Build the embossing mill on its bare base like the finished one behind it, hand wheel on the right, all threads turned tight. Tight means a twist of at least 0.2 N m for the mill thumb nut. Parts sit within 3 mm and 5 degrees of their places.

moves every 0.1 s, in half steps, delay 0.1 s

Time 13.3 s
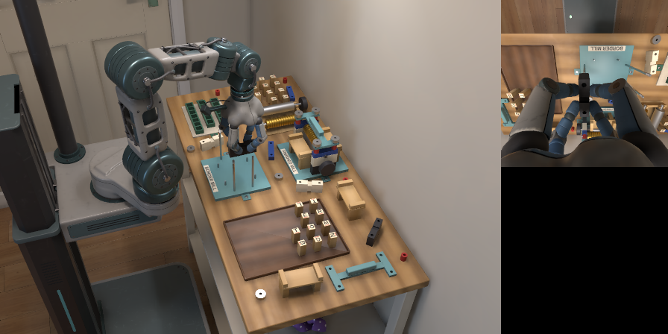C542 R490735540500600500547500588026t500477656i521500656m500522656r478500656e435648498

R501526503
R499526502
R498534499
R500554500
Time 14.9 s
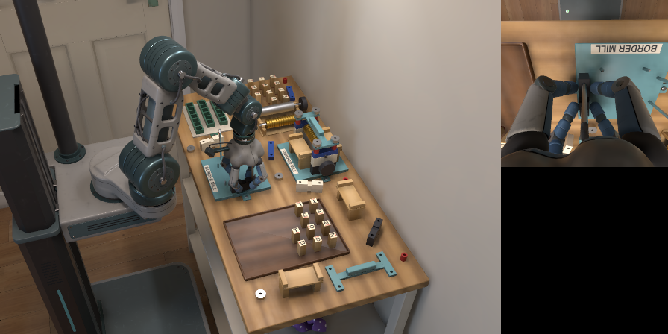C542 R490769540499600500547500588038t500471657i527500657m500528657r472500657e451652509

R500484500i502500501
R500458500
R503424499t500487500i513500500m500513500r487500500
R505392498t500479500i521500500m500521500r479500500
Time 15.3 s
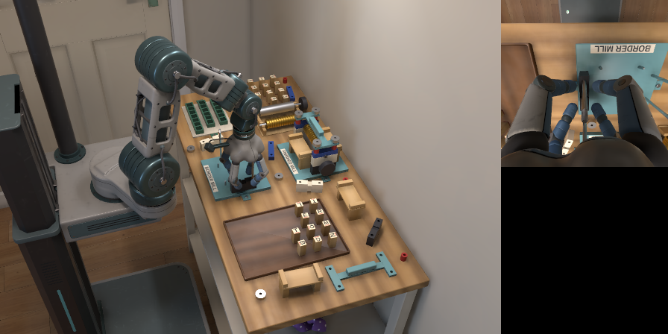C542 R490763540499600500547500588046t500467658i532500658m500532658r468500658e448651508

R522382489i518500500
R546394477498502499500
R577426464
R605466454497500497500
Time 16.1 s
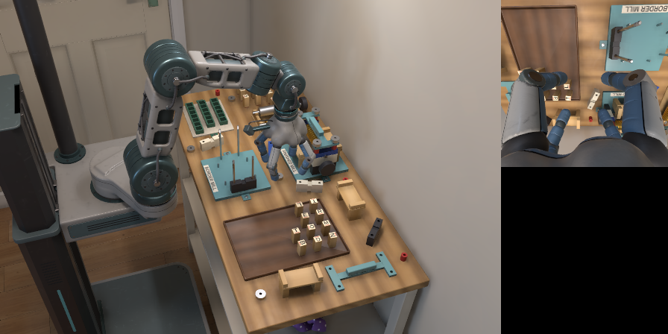C542 R520740525502600499548500588086t500447657i552500658m500553658r447500658e452651504

R624536442496500494500
R623536441499500493500e592552496
R623536441499500493500
R623536439497500492500
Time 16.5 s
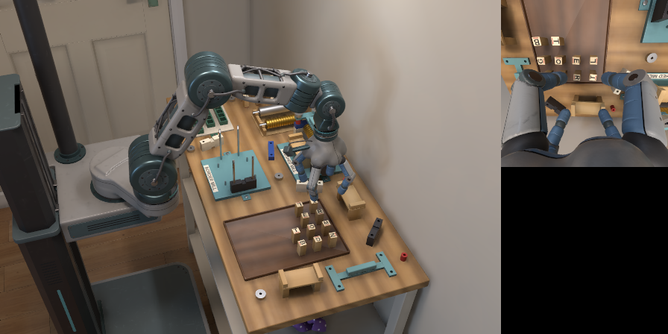C542 R545747513504600497547500588086t500447657i552500658m500553658r447500658e471659505

R621536445
R616538447496500494500
R597538452499500493500
R572542466
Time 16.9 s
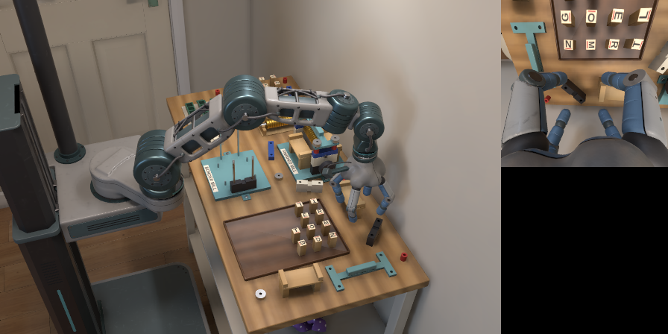C542 R566753503506600496547501588086t500447657i552500658m500553658r447500658e491674505

R545536479498500495500
R528528490
R515516495
R506508496
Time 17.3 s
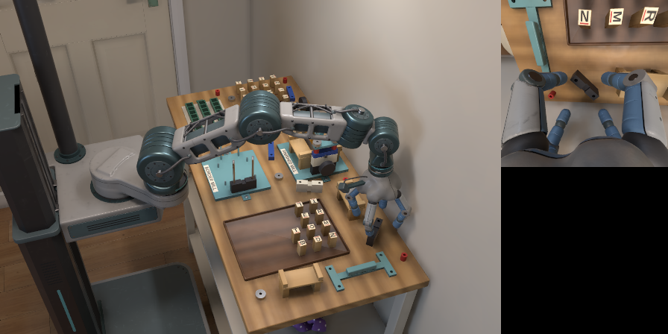C542 R577760497509600495547500588086t500447657i552500658m500553658r447500658e500684505

hold
hold
hold
hold
R501518503
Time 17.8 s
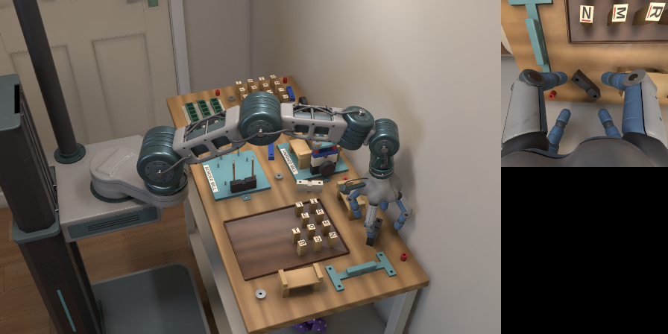C542 R577761497509599495547500588086t500447657i552500658m500553658r447500658e500685505

R501536503
R501544503
R500538500t500505500i495500500m500495500r505500500
R500526500
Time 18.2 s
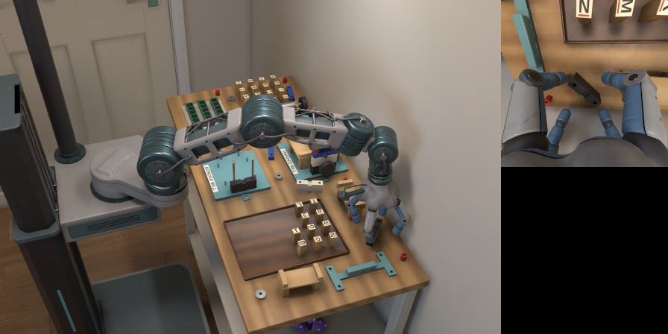C542 R578768497509599495547500588086t500447657i552500658m500553658r447500658e501687505

R500518500t500505500i495500500m500495500r505500500
Rt500501500i499500500m500499500r501500500
Rt500504500i494500499m500493499r507500499
R500500500t500503500i497500500m500497500r504500500
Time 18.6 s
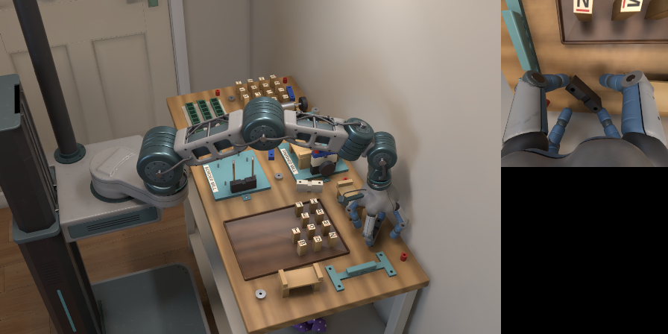C542 R578771497509599495547500588076t500452658i547500658m500548658r452500658e502689504

Rt500505499i492500499m500492499r508500499
Rt500509498i487500497m500486497r512500497
R499486502t500510497i487500496m500484496r513500496
R497458503t500506498i495500498m500489497r505500498
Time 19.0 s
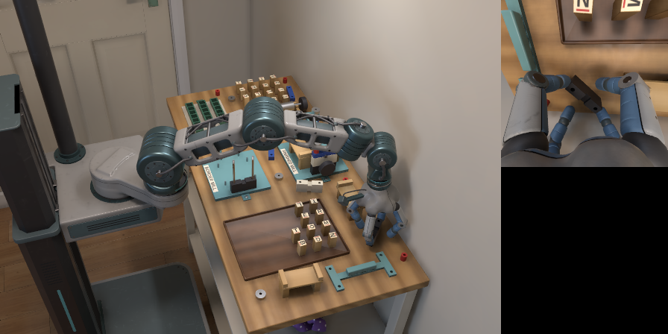C542 R578771497509599495547500588071t500455657i537500656m500545658r463500656e502689504

R487426512500504500500t500504499i503500501m500492498r497500501
R469402524500508500500t500502500i507500502m500495499r493500502
R444406542500512500500t500502500i508500502m500497499r492500502e444430510
R418432560499518502500t500501500i506500501m500498499r494500501
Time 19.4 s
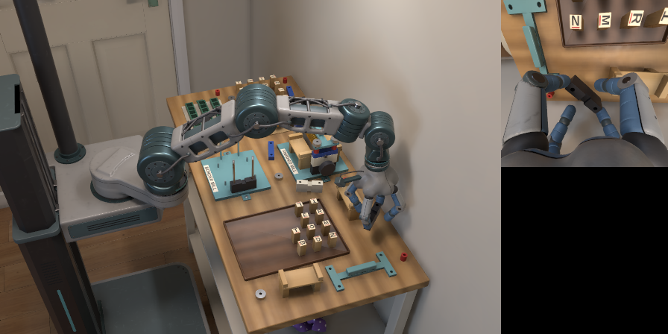C542 R574755501510599495551500586072t500454657i538500656m500545657r462500656e498681506

R399458574501522503500i504500501r496500501
R394468582501524503500t500504500i499500500m500494499r501500500
R392472582501524503500t500507499i494500499m500489498r506500499
R393472580501524503500t500508498i492500498m500488497r508500498
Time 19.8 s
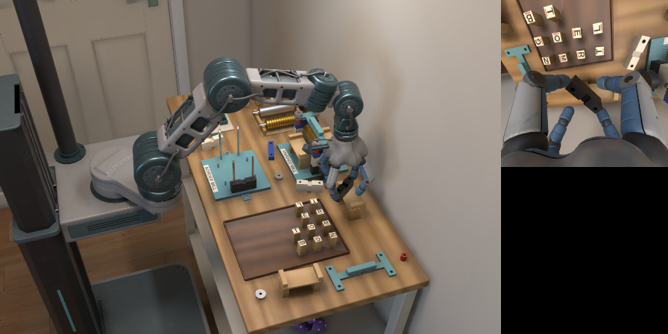C542 R554746516509599493563500577072t500454657i541500657m500546657r459500657e481665509

R393474580501524503500m500488498
R392472582499524502500t500506499i499500500m500491499r501500500
R392472582499524502500t500504500i503500501m500493499r497500501
R392472582501524503500t500503500i505500501m500494499r495500501
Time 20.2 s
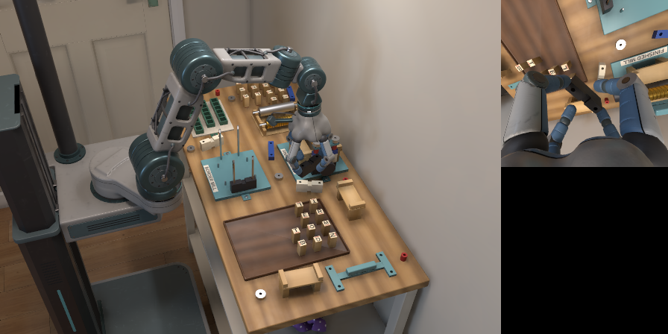C542 R532740533508599492576499566071t500455657i535500655m500546658r464500655e465656513

R392474582501522503500t500503500i505500501m500495499r495500501
R392474582501522503500t500503500i504500501m500496499r496500501
R393478584501524503500t500502500i503500501r497500501
R393484584501524503500m500497500
